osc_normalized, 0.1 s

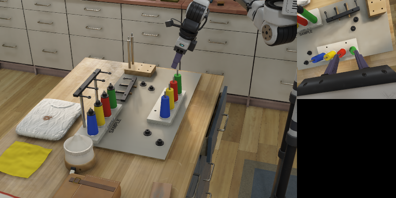R 604 124 186, 31 0 -95, 1 -100 0, 48. Base. Camera 234 1516 897, 28 -80 -52, -95 -33 -1

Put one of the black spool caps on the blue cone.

[-0.011, 0.133, 0.023, -0.002, 0.017, -0.001, 0.22, 0.000, 0.000, 0.000]
